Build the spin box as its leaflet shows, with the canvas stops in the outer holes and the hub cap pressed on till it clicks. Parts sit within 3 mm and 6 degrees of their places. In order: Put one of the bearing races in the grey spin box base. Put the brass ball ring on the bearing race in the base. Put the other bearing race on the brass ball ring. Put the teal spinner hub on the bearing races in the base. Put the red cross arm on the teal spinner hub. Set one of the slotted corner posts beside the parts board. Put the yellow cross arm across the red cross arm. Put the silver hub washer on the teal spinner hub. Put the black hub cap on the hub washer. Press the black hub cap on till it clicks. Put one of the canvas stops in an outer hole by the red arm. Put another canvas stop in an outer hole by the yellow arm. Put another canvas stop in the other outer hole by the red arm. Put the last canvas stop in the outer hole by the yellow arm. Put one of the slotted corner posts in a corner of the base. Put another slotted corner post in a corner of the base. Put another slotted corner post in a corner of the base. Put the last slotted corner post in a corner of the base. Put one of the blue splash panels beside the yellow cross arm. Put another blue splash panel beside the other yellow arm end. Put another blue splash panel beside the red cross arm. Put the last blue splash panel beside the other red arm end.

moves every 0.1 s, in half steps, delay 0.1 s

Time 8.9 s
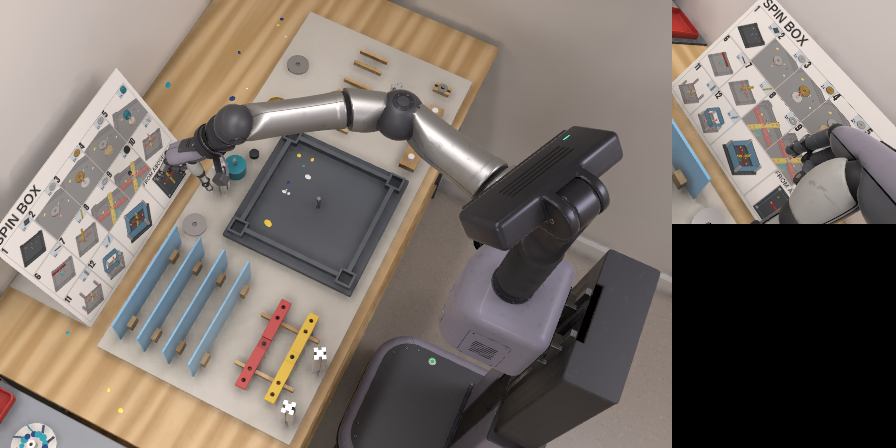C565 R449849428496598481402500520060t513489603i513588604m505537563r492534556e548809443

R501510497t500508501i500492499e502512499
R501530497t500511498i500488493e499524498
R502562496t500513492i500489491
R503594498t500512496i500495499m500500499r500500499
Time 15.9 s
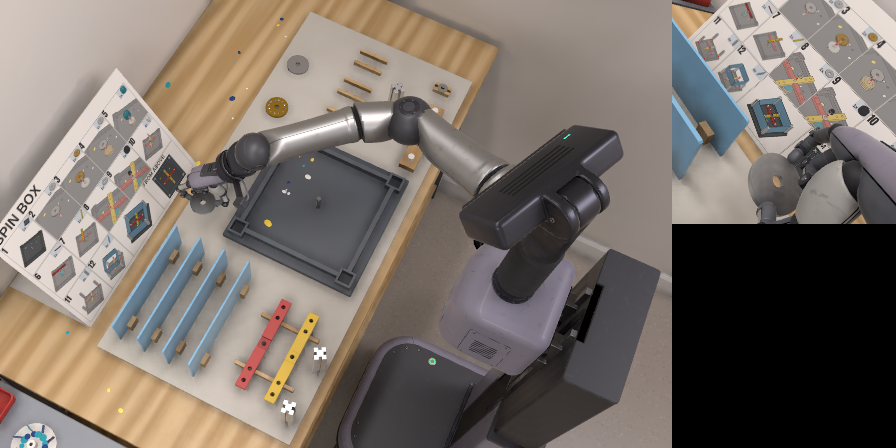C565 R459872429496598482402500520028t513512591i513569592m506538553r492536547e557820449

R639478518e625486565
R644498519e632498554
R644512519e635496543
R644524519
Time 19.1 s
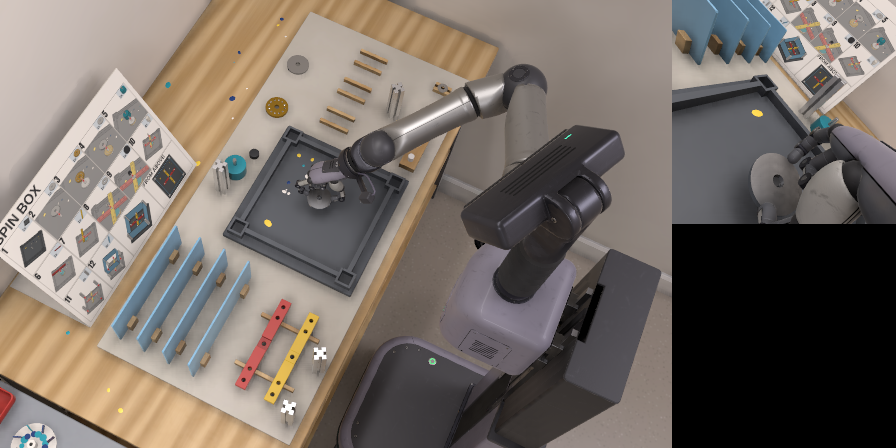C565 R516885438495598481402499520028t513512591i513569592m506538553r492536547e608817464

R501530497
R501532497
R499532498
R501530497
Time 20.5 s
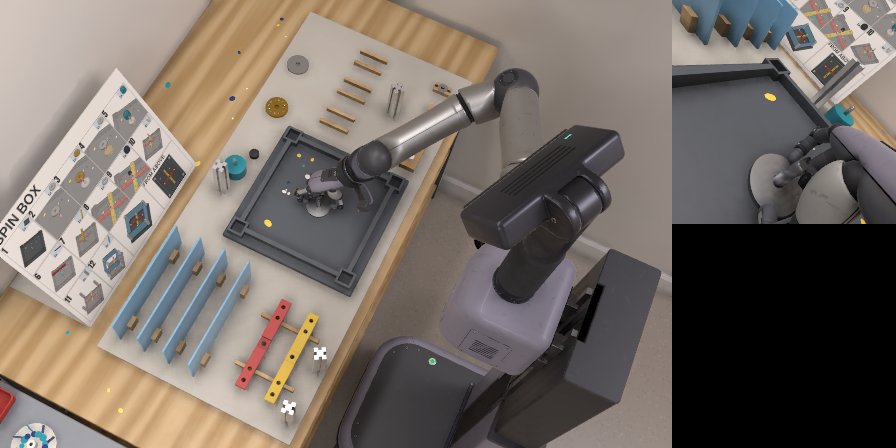C565 R516894438496598481402499520029t512512591i513569592m506538553r492536547e605820464

R502478499t500494504i500505506m500500501r500500501
R499462503i500502502m500499504r500499504
R490448522500506500500t500496503m499500505
R480444549500512500500t501498501i500500499m499500505r500499505
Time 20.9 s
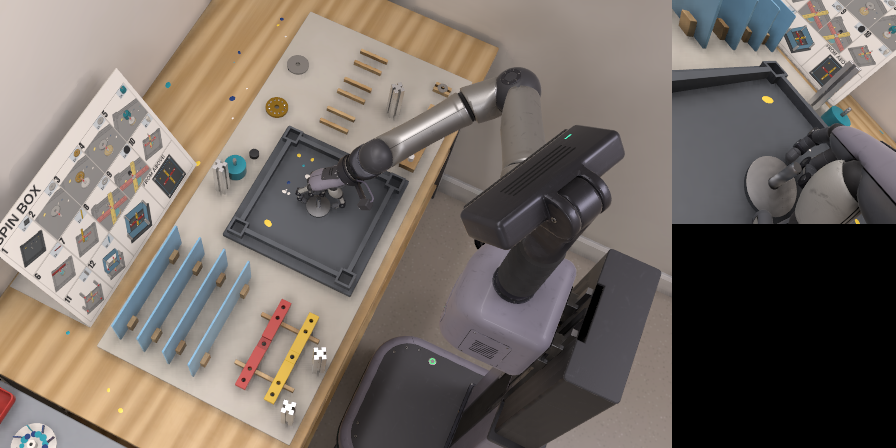C565 R516892438496598481402499520036t512507595i513574597m506537554r492536548e606819464

R468454582500520500500m500500505r500499504
R458468609500526500500m500499504r500499504e489496502
R454484625502530499500m500499503
R451494632502532499500
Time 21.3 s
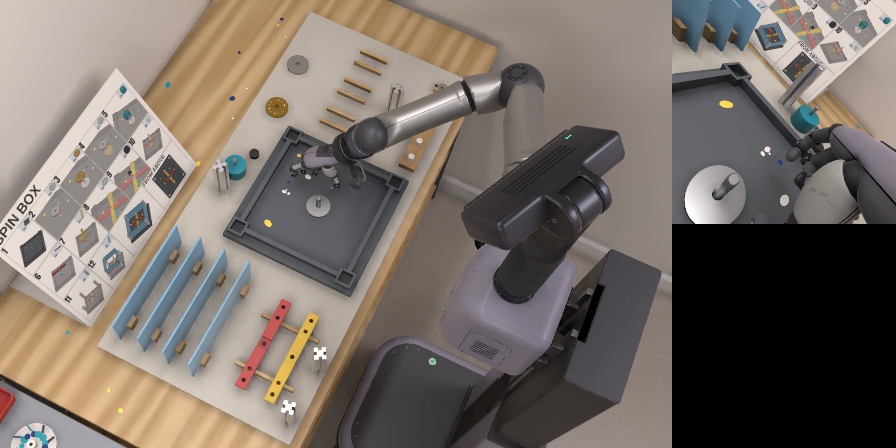C565 R511884449494598481404499529038t513505596i513573596m505537561r492534554e606816464

R449500633502532499500m500500501
R449504633500534500500
R452508634500534500500
R452514634502534499500
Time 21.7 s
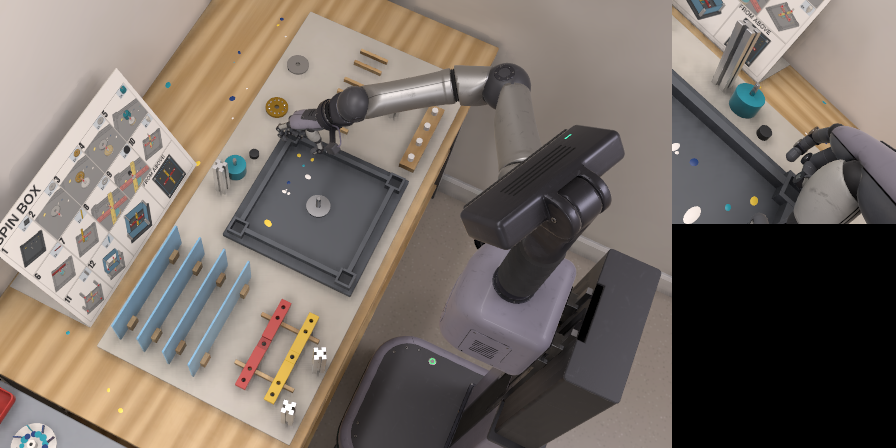C565 R503884471491598482411500545037t513505596i513573596m505536562r492534555e599817465

R453520628502532499500e422526486
R455526620503530501500
R465532593503524501500
R476534565503516501500
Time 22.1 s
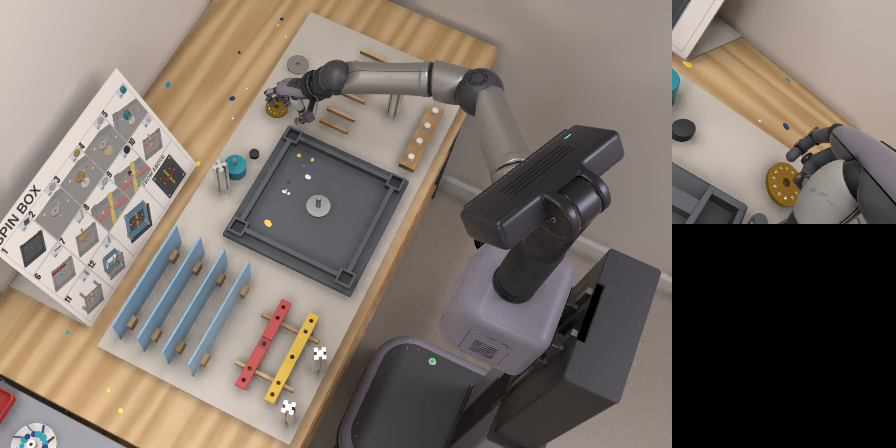C565 R495887493489598484421501561037t513505596i513573596m505536562r492534555e587821463

R488524535
R495514515
hold
hold
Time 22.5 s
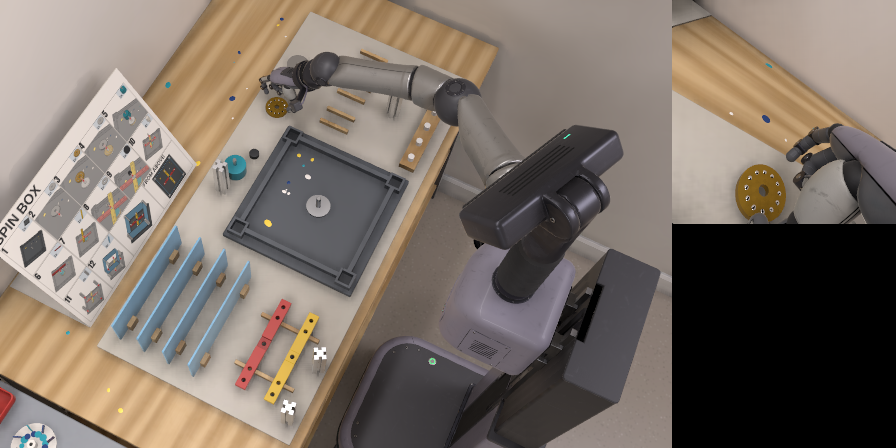C565 R492891501488598485425500566037t513505596i513573596m505536562r492534555e579824460

hold
R501498497
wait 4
R501496497
hold
hold
hold
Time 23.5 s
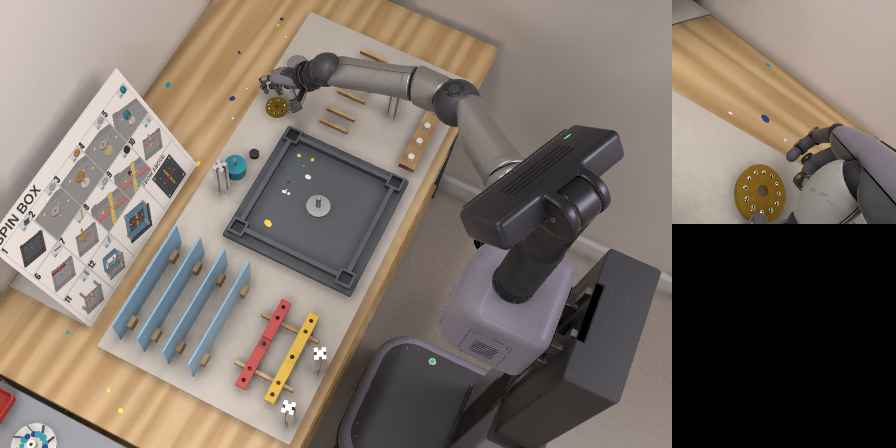C565 R492891501488598486425500566037t513505596i513573596m505536562r492534555e578825460

R500510500500502500500
R500522500
R500532500
R502532499
R502526499
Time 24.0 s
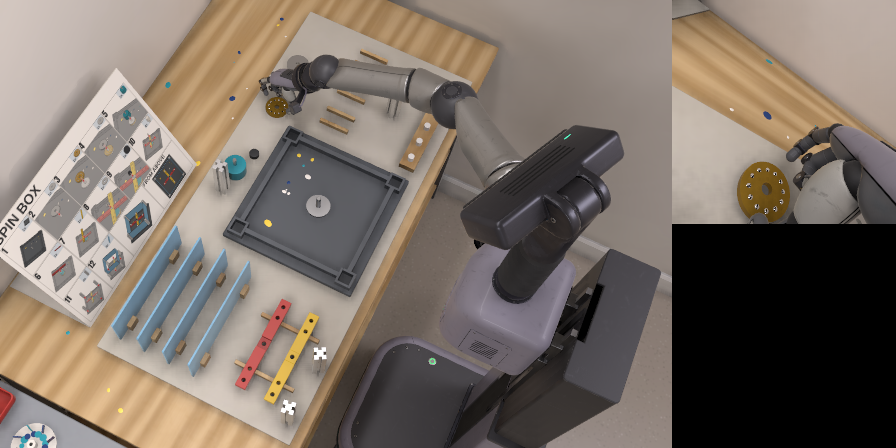C565 R492894502487598486426500567037t513505596i513573596m505536562r492534555e577826459

R501516497
R502508499
hold
R501500497
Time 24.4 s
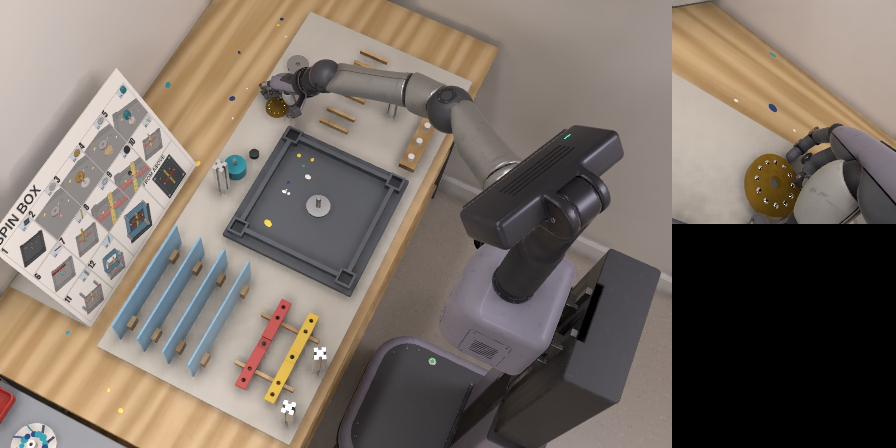C565 R492898502487598486426500567037t513505596i513573596m505536562r492534555e576828458

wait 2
Rt500505495i500495495
hold
Ri500496496
Rt500501499i500501500
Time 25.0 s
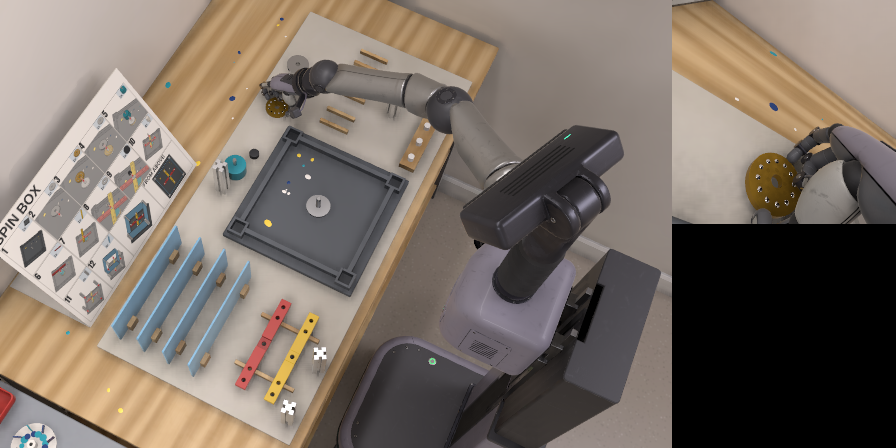C565 R492898502488598486426500567032t513509592i513570592m505536562r492534555e575828458

Rt500504500i501497501m500500499r500500499
Rm500500498r500500498
Ri501496499m500500497
Rt500505499i500496498r500500498
Rm500500498r500500498
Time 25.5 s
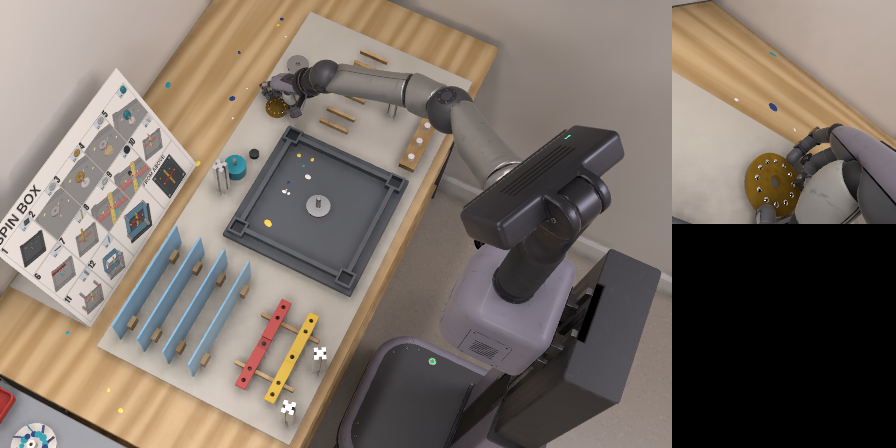C565 R492898502487598486426500567029t513510591i513568592m505537560r492534554e576828458

Rt500506499i500495499r500501498
Rt500506499m500500498
Rt500507499i501493499r500501499
hold
Rt500508498i501491498m500500498r500500498
R501498497
Rt500509498i501490498r500500498
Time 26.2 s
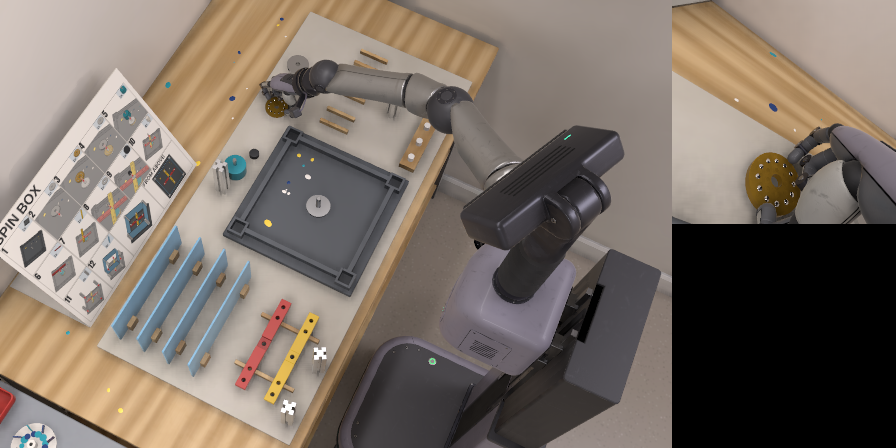C565 R492898502487598486426500567028t513511591i513568591m505537557r492535551e576828458

Rt500510498i501489498m500501498
R499496498
Rt501511497i502488497m500501498r500501499
R499494498
hold
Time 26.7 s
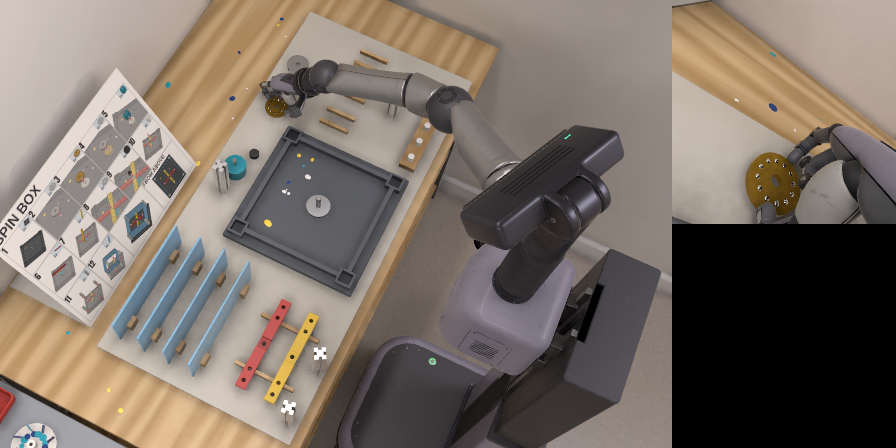C565 R492898502487598486426500567029t513512591i513569592m505538554r492535549e576828458

R501492497
R502492499
R502488499
R501484497
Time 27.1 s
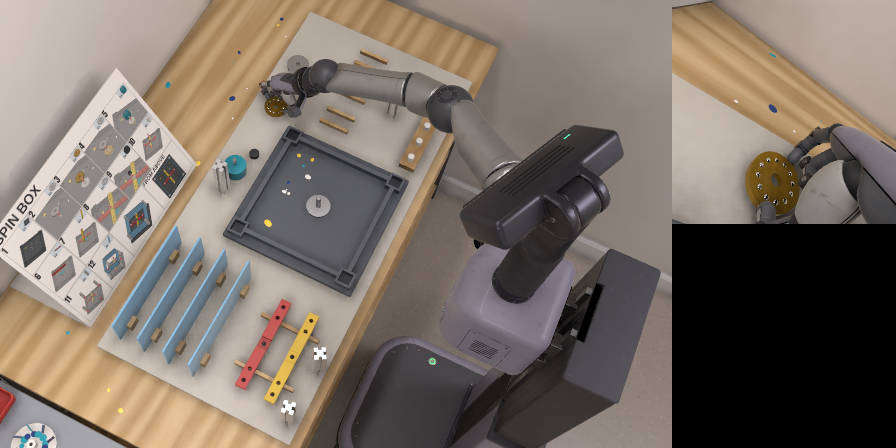C565 R492897502488598486425500567028t514512591i513569592m505538553r492536548e576827458

R502470492m500500499r500500499
R506456483500496500500
R517442458500490500500e554468524
R528436430500482500500e576464527
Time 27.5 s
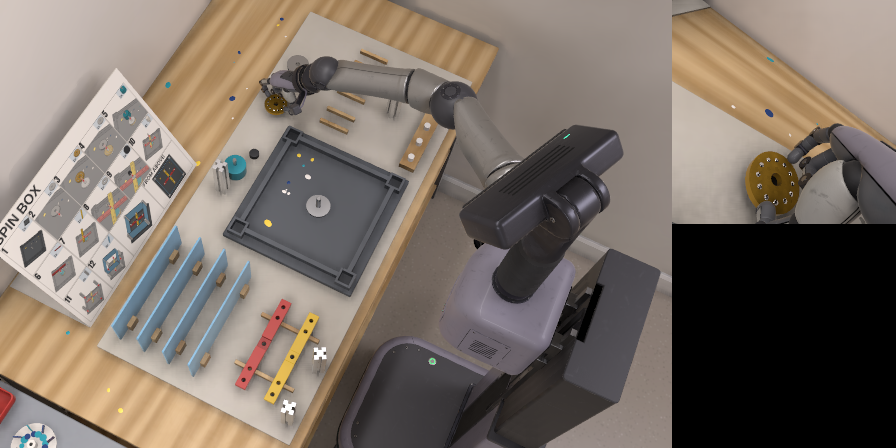C565 R492894501488598486425500566028t514512591i513569592m505538553r492536547e578825460

R537438401500478500500e585462526
R543446384500474500500e588468519
R544456374500470500500
R546466370500470500500
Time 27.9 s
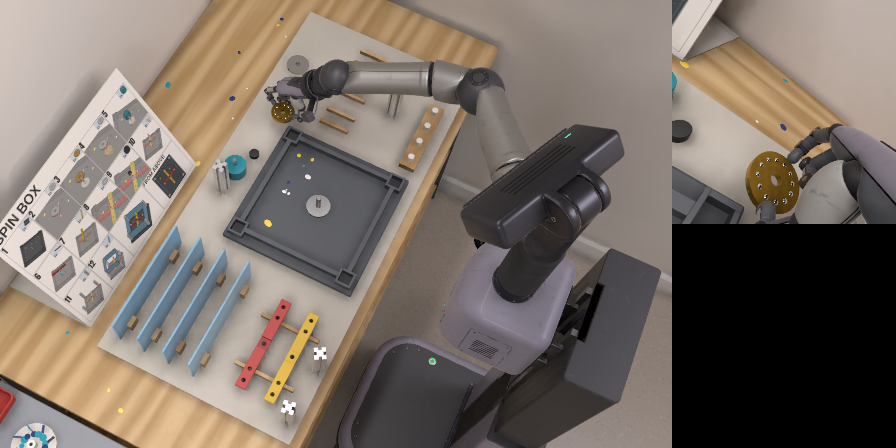C565 R497884488489598485419500558028t514512591i513569592m505538553r492536547e591819464

R546470370500468500500
R548476369499468498500
R547480367497468499500
R547484367497468499500
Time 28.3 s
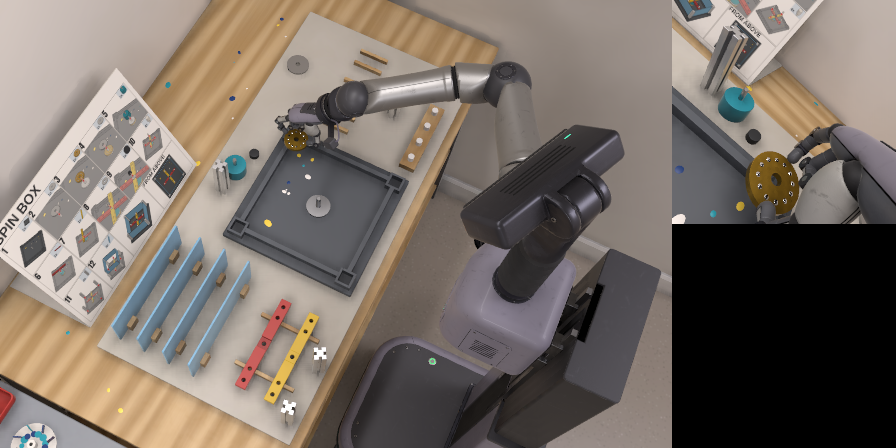C565 R505879468492598484410499543028t514512591i513569592m505538553r492536547e602816465

R546490370497470499500t499510497
R542498379499472498500
R533510403499476498500
R524520430500482500500
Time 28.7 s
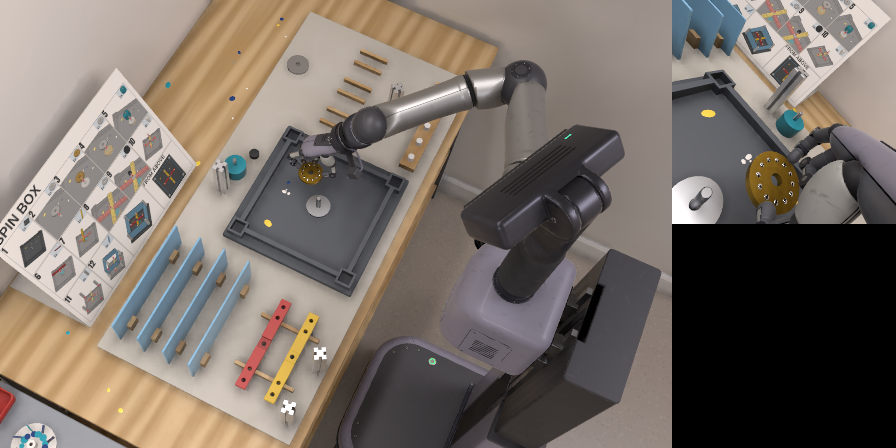C565 R512878447495598482404500528028t514512591i513569592m505538553r492536547e608814464

R513518460
hold
hold
hold
